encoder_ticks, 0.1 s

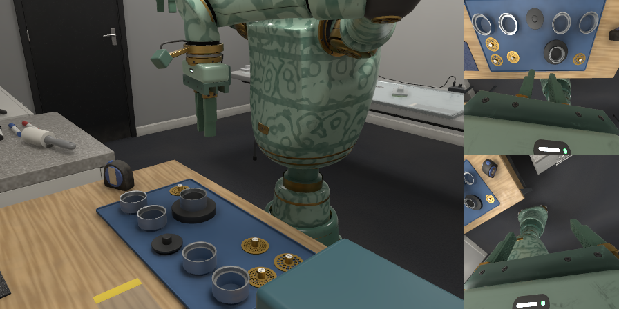R joints 138 48 -92 111 -103 135 -162, 353 -212 415, 0 0 -100, 0 -100 0, 110. L joints 122 56 -113 115 133 -101 87, 426 266 210, 0 1 -100, 0 -100 -1, 28. Torso joints 353. Base. Camera 670 907 426, -39 -84 -37, -91 42 0
3618,2597,1007,3314,875,3588,203,110,3432,2687,767,3362,3562,902,3038,28,353,0,0,2048

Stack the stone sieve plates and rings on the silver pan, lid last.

3619,2597,1006,3314,875,3589,202,110,3380,2766,753,3397,3477,931,2994,28,353,0,0,2048
